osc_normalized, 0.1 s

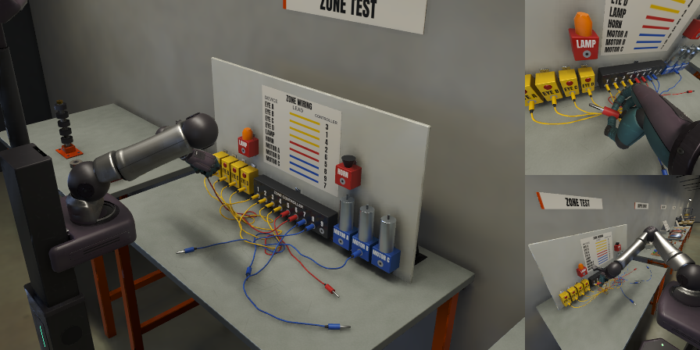R 542 129 182, 27 31 -91, 74 -67 -1, 2, tips 18 35 105, 19 58 108, 6 45 62, -10 43 55, -22 42 50. Base. Camera -447 -1404 1077, 56 69 -45, 77 -64 -2

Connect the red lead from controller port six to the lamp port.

[0.078, -0.002, 0.039, -0.007, 0.004, -0.178, 1.00, 0.000, 0.000, 0.000, 0.000, 0.000, 0.000, 0.000, 0.000, 0.000, 0.000, 0.000, 0.000, 0.000, 0.000, 0.000, 0.000, 0.000, 0.000]
